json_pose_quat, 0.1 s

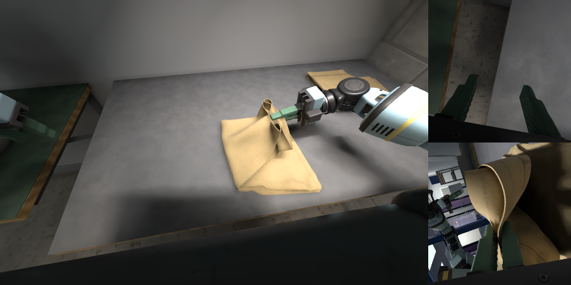R 508 -247 904, 0 95 -31, -1 -31 -95, 8. L 492 379 958, 26 1 -97, 0 -100 -1, 55. Base. Head -9 54. Camera 204 -11 1244, 58 -9 -81, -15 -99 0
{"right": {"position": [0.508, -0.247, 0.904], "rotation": [0.587, -0.810, 0.003, 0.000], "gripper": 0.008}, "left": {"position": [0.492, 0.379, 0.958], "rotation": [0.004, -0.992, 0.000, -0.129], "gripper": 0.055}, "base": [0.000, 0.000, 0.000], "head": [-0.151, 0.949]}

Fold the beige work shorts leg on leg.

{"right": {"position": [0.508, -0.257, 0.893], "rotation": [0.575, -0.818, 0.002, 0.000], "gripper": 0.007}, "left": {"position": [0.493, 0.379, 0.958]}, "head": [-0.150, 0.950]}
